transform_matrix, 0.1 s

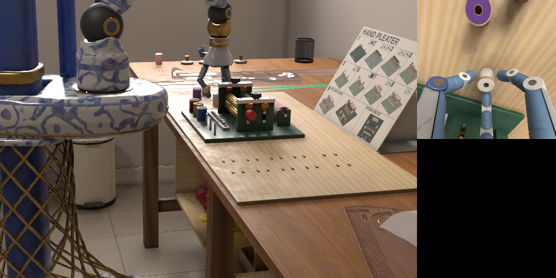R 373 288 849, 0 0 -100, 100 9 0, 40, tips 0 -28 147, 24 14 147, -25 14 147. Base. Camera 312 -1819 1338, 2 96 -29, 100 -1 2
matrix: -0.092 0.996 -0.003 0.373 0.996 0.092 -0.002 0.288 -0.002 -0.003 -1.000 0.849; gripper: 0.040; thumb: 0.000 -0.028 0.147; index: 0.024 0.014 0.147; middle: -0.025 0.014 0.147
base: 0.000 0.000 0.000

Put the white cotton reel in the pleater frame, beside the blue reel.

matrix: -0.092 0.996 -0.001 0.373 0.996 0.092 -0.001 0.288 -0.001 -0.001 -1.000 0.848; gripper: 0.031; thumb: 0.000 -0.023 0.147; index: 0.020 0.011 0.147; middle: -0.020 0.011 0.147
